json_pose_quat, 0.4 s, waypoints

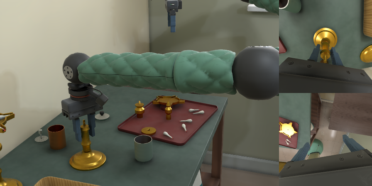R 665 -496 1079, 0 0 -100, 0 -100 0, 110. L 994 179 913, 0 0 -100, 80 60 0, 36. Camera 839 1219 1457, -1 -93 -37, -100 3 -4
{"right": {"position": [0.665, -0.496, 1.079], "rotation": [0.000, -1.000, 0.000, 0.001], "gripper": 0.110}, "left": {"position": [0.994, 0.179, 0.913], "rotation": [0.001, 0.449, 0.893, -0.001], "gripper": 0.036}}

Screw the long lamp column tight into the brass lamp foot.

{"left": {"rotation": [0.000, 0.427, 0.904, 0.000], "gripper": 0.000}}
